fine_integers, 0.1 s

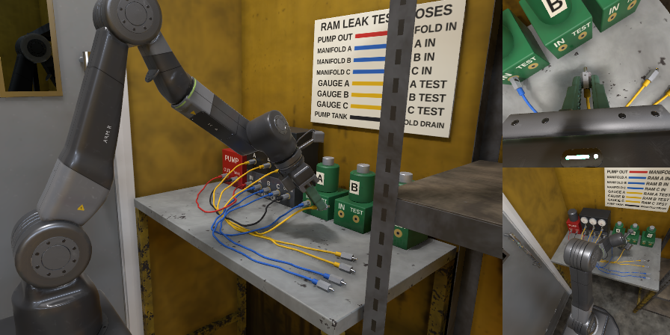R 626 -128 84, 52 -24 -82, -44 -90 -1, 15. Base. Camera -31 -711 376, 59 77 -23, 79 -61 0
62623,-12776,8411,28066,-6489,8941,1459,0,0,0

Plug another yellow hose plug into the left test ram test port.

63251,-8926,7633,28942,-4204,9189,0,4,1,0
